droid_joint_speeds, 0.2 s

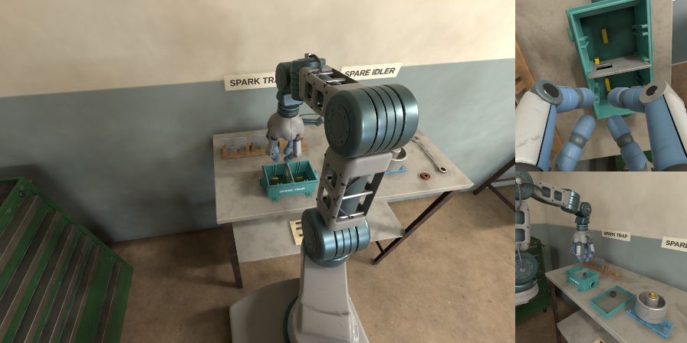R joints 22 -24 1 109 -5 70 -115, 532 -36 128, 0 3 -100, -52 85 3, 28, tips 0 -23 157, 24 0 157, 0 24 157, -24 0 157. Torso joints 540. Base. Camera 17 147 650, 65 -13 -75, -20 -98 0

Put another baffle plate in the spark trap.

[-0.44, 0.30, 0.41, -0.50, 0.05, 0.06, 1.35, 0.83, 0.000, 0.000, 0.000, 0.000, 0.000, 0.000, 0.000, 0.000, 0.000, 0.000, 0.000, 0.000, 0.000, 0.000, 0.000, 0.00]
